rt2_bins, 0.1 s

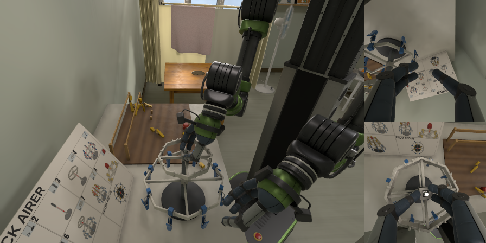R 572 -54 243, 22 -36 -91, -58 -79 18, 17, tips 0 -18 145, 12 14 146, -12 18 147. L 630 154 258, 42 -42 -81, 88 42 23, 28, tips 0 23 145, 12 -22 147, -12 -22 146. Base. Camera 869 262 662, -53 -61 -58, -77 64 3

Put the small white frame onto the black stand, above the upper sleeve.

0 128 128 128 128 128 128 215 128 126 128 128 130 128 128 130 128 128 128 128 128 128 128 200 128 128 128 128 128 128 128 128 128 128 128 128
